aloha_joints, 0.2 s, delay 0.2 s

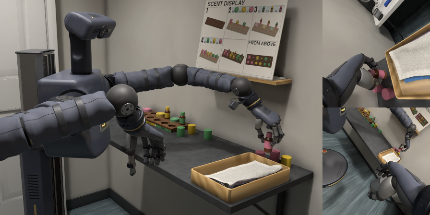R joints 83 105 -63 131 128 -75 -39, 304 -324 973, 0 0 -100, 39 92 0, 62, tips 15 9 125, 21 85 125, 4 85 126, -13 86 122, -27 88 109. L joints 99 22 -99 69 77 -55 15, 715 93 915, 14 20 -97, -83 56 0, 23, tips 15 -29 124, 23 -67 125, 6 -68 125, -10 -43 56, -22 -42 51. Torso joints 570. Base. Camera 436 -1190 1342, -9 97 -24, 100 9 1
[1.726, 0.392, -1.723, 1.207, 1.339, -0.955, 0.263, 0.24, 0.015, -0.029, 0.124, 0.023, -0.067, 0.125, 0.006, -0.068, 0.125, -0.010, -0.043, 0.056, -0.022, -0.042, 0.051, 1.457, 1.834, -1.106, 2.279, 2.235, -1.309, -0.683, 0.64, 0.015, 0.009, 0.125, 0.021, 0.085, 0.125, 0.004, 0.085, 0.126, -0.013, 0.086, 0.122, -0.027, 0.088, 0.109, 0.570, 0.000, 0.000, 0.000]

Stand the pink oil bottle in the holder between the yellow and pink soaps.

[1.767, 0.630, -1.733, 1.554, 1.274, -0.996, 0.382, 0.09, 0.015, -0.040, 0.121, 0.022, -0.061, 0.123, 0.006, -0.062, 0.123, -0.011, -0.043, 0.056, -0.022, -0.042, 0.051, 1.457, 1.833, -1.105, 2.279, 2.235, -1.311, -0.682, 0.65, 0.015, 0.009, 0.125, 0.021, 0.086, 0.125, 0.004, 0.086, 0.126, -0.013, 0.086, 0.122, -0.027, 0.088, 0.109, 0.570, 0.000, 0.000, -0.001]
